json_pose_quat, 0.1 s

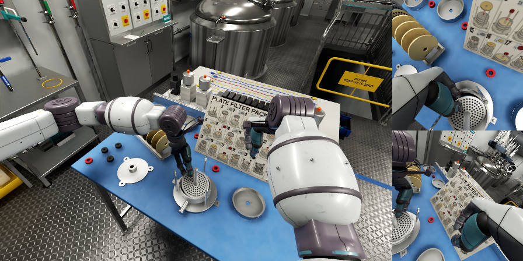R 756 -430 253, -9 -6 -99, 86 50 -10, 14, tips 22 40 153, 30 75 155, 6 76 154. L 658 -229 88, -36 -61 -71, -36 -61 71, 0, tips 20 -49 153, 29 -68 154, 6 -67 155. Base. Camera 243 -471 773, 65 34 -68, 48 -88 2
{"right": {"position": [0.756, -0.430, 0.253], "rotation": [0.024, -0.499, -0.865, 0.047], "gripper": 0.014, "thumb": [0.022, 0.040, 0.153], "index": [0.030, 0.075, 0.155], "middle": [0.006, 0.076, 0.154]}, "left": {"position": [0.658, -0.229, 0.088], "rotation": [0.370, 0.891, -0.245, -0.099], "gripper": 0.000, "thumb": [0.020, -0.049, 0.153], "index": [0.029, -0.068, 0.154], "middle": [0.006, -0.067, 0.155]}, "base": [0.000, 0.000, 0.000]}

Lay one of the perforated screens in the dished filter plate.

{"right": {"position": [0.757, -0.431, 0.252], "index": [0.030, 0.076, 0.155]}, "left": {"position": [0.658, -0.229, 0.085], "thumb": [0.020, -0.057, 0.150], "index": [0.029, -0.062, 0.152], "middle": [0.006, -0.063, 0.153]}}
